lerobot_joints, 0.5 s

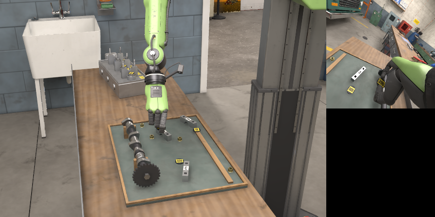R joints -53 81 86 3 83, 314 -543 998, 0 0 -100, 100 -3 0, 13, tips 17 27 107, 17 65 108, 7 45 63, -10 43 56. Torso joints 934. Base. Camera 1349 -588 1562, -90 5 -43, 6 100 -1
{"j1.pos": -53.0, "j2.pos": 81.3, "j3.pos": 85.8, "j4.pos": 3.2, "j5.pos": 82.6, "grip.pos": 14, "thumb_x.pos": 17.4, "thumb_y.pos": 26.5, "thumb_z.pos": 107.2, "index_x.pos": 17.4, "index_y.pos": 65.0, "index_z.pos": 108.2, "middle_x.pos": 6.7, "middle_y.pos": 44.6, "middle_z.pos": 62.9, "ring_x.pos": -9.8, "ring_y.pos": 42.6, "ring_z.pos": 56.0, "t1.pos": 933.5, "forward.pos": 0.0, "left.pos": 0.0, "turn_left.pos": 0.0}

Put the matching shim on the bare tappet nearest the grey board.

{"j1.pos": -54.3, "j2.pos": 80.4, "j3.pos": 68.8, "j4.pos": 3.1, "j5.pos": 105.5, "grip.pos": 0, "thumb_x.pos": 17.1, "thumb_y.pos": 32.0, "thumb_z.pos": 104.5, "index_x.pos": 18.6, "index_y.pos": 57.5, "index_z.pos": 104.9, "middle_x.pos": 6.7, "middle_y.pos": 44.6, "middle_z.pos": 62.8, "ring_x.pos": -9.8, "ring_y.pos": 42.6, "ring_z.pos": 55.9, "t1.pos": 933.3, "forward.pos": 0.0, "left.pos": 0.0, "turn_left.pos": 0.0}
